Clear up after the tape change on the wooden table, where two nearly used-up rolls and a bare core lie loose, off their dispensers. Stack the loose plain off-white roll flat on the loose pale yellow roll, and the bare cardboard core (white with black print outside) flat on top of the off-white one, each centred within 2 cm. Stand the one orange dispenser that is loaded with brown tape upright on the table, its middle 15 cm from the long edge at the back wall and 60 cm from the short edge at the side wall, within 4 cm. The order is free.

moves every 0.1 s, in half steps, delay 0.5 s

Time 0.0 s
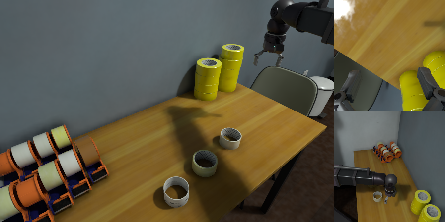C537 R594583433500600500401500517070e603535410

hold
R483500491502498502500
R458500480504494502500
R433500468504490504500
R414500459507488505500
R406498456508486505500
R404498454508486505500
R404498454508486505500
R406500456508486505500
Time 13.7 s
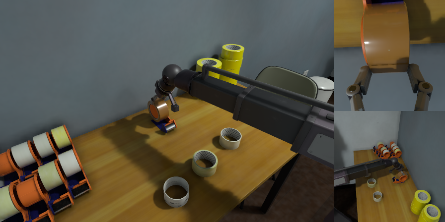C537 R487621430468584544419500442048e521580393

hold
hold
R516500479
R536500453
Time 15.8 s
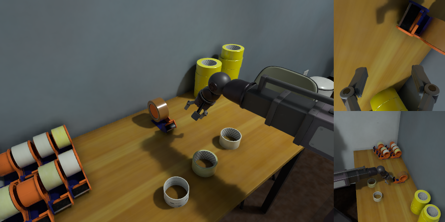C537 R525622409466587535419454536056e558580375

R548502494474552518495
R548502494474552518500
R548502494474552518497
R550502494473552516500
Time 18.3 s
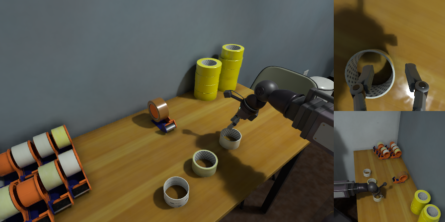C537 R562634404462590520547500589042e593590373

hold
hold
hold
R512498501
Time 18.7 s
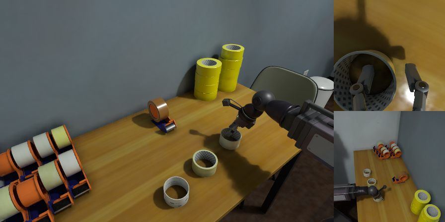C537 R562643404461590521546500589042e593599373

R524498500500500500460
R518500500500500500460
R506502499500500500460
hold
R500500500
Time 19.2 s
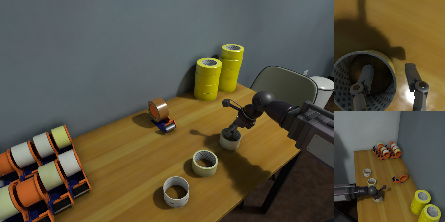C537 R562643404461590521546500589042e593599373

hold
hold
hold
hold
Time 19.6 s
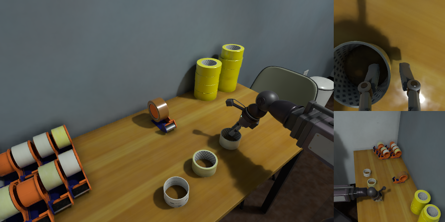C537 R566642404461590521547500589021e596599372

hold
R500494500
R500482500e500482502
R500466500e500468500
R500452500e502458500
R500446500e502454500
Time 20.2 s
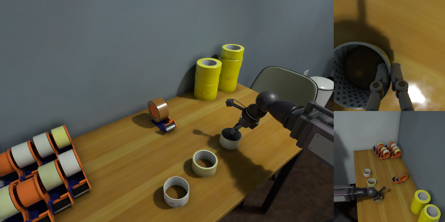C537 R566643404461590521547500588003e596599372

R500450500e502456500
R500460502e498458502
R500478502e498476502
R500494500
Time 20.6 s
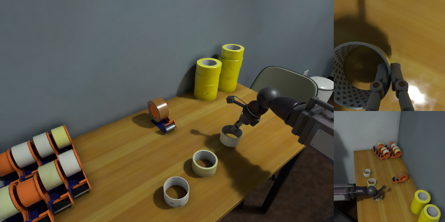C537 R566639404461590521547500589003e596595372

hold
hold
hold
R480500484500496500500
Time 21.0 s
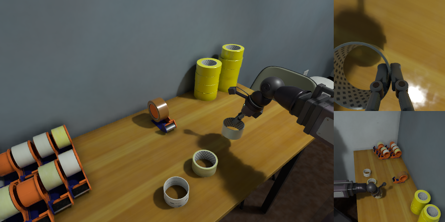C537 R566628404461590521547500588003e596585372

R459500463500490500500
R441500449500484498500
R430500440500482498500
R426500436502482500500
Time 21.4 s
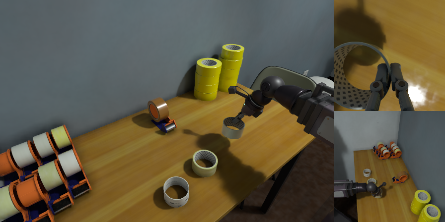C537 R566628404461590521547500588003e596584372

R426498436502480500500
R430498438500480500500
R430500440500482500500
R441500449500486502500
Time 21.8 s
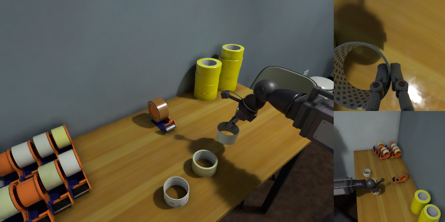C537 R556628396461590518539499592003e590584368

R454500462500488502500
R476498480
hold
hold
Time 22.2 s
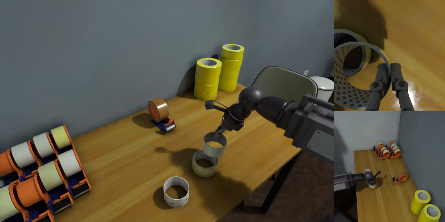C537 R542628383459590514527497596003e578584358

hold
R500500500
R500508500e500508500
R500516500e500516500
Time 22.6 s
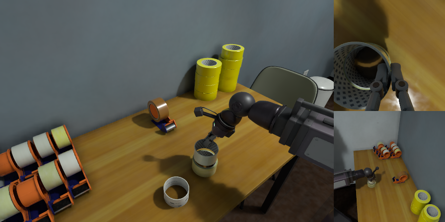C537 R532628375458590511519497598003e571584353

R500518500e500518500
hold
hold
hold
hold
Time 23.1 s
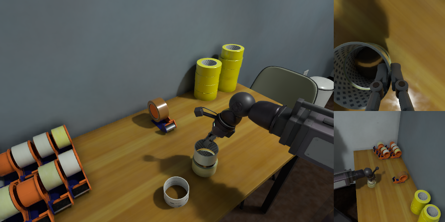C537 R532629375458590511519497598003e571585353

R500500500500500500536
hold
hold
hold
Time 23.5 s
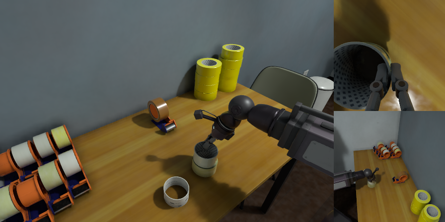C537 R532631375458590511519497598003e571587353

hold
hold
hold
hold
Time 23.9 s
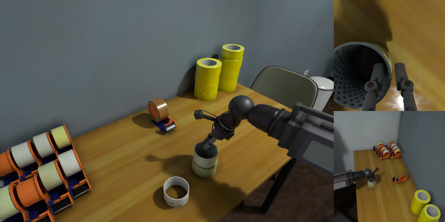C537 R532631375458590511519497598020e571587353

R500498502
R500488502e500488502
R500472500e500472500
R500460500e500460500
R500460500e500460500
R500470500e500470500
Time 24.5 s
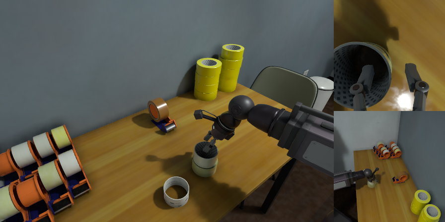C537 R532631375458590511519497598042e571587353

hold
hold
R498502496
R480500478500498500500
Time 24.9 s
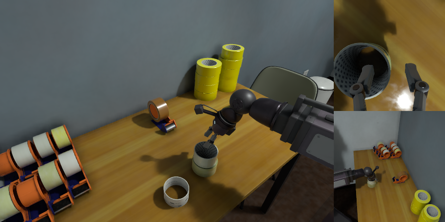C537 R532625375458590511519497598042e571582353

R458500457498496500500
R438500439498494500500
R427498428498494500500
R423498422498494502500
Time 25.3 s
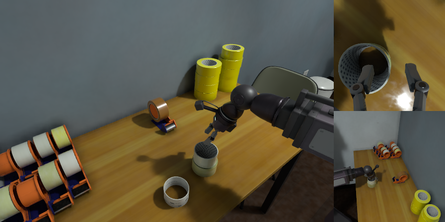C537 R532622375458590511519497598042e571578353

R425498424496494502500
R436500437496494502500
R452498454
R474498476
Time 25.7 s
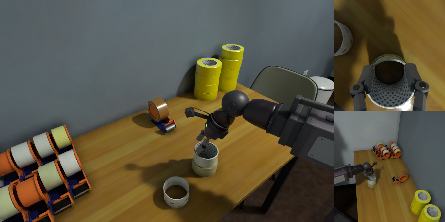C537 R522622364458590509516498599042e564578347

R493500493
hold
hold
hold
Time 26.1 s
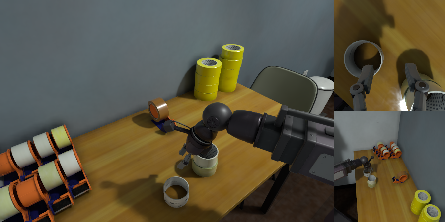C537 R509622350457590506512500599042e551578336

R500508500e500508502
R500524500e500524500
R500542500e498538502
R500552502e496544502
R500558502e492544503
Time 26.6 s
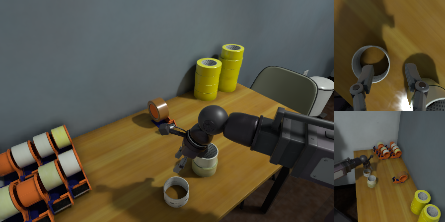C537 R505622347456590505512500599042e549578333

R500558500e494544501
R500554500e498544500
R500550500e500544500
R500540500e506542499
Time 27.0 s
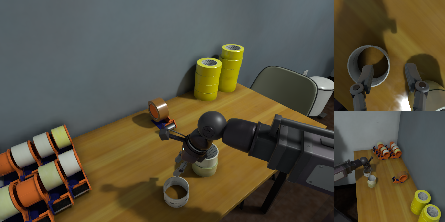C537 R505628347457590505512500599042e549583334

R500522500
hold
hold
hold
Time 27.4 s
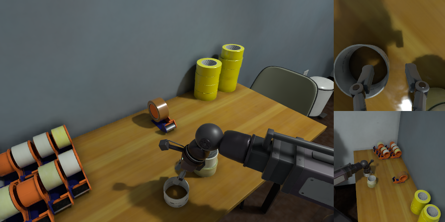C537 R505639347458590505512500599042e548593334

hold
R500500500500498500460
R500500500500498500460
R500500500500500500460
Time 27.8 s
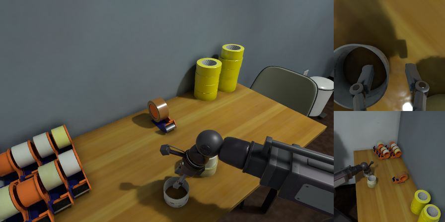C537 R505643347456590505512500599042e549599334

R500500500500502500463
hold
hold
hold
hold
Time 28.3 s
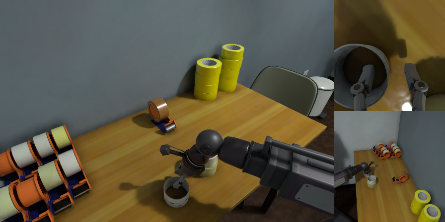C537 R505643347456590505511500599040e549599334

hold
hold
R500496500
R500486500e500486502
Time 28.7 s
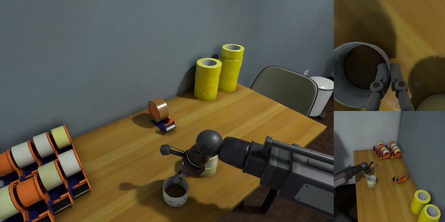C537 R505643347456590505512500599003e549599333

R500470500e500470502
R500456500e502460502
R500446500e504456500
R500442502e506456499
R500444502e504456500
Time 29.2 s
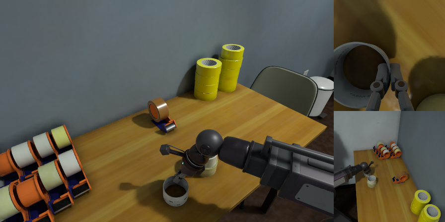C537 R505642347456590505511500599002e549598333

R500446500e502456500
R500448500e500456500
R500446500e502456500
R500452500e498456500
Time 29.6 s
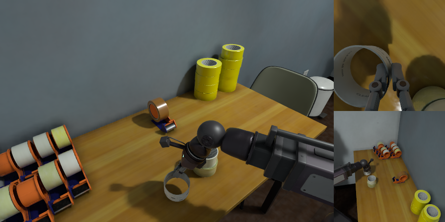C537 R505633347455589505511500599006e549590333

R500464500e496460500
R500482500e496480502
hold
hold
